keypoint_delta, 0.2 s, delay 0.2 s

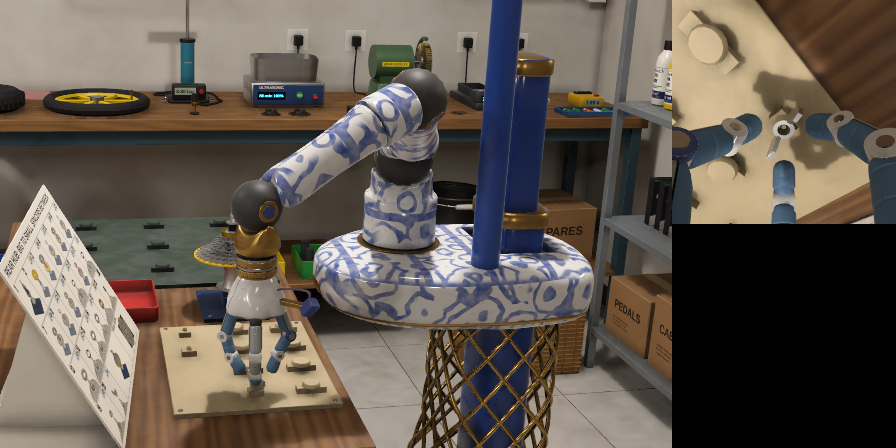R -94 645 1409, 1 100 0, -84 1 -55, 37, tips 0 -27 146, 23 13 147, -23 13 146. Base. Camera 689, 1 28 96, 100 -4 0

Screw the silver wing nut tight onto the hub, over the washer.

R500517500504500502496500497t500500500i500500500m500500500 B500500500
